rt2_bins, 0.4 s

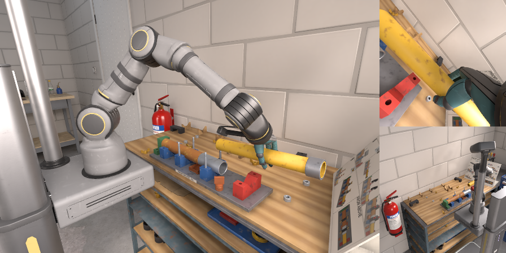R 372 -385 144, 14 -6 -99, 99 0 14, 9, tips 12 25 103, 17 50 104, 4 43 104. Base. Camera -129 -632 411, 63 72 -28, 74 -67 -4

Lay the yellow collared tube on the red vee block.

0 127 113 80 128 128 128 255 128 128 128 128 128 128 128 128 128 128 128 128
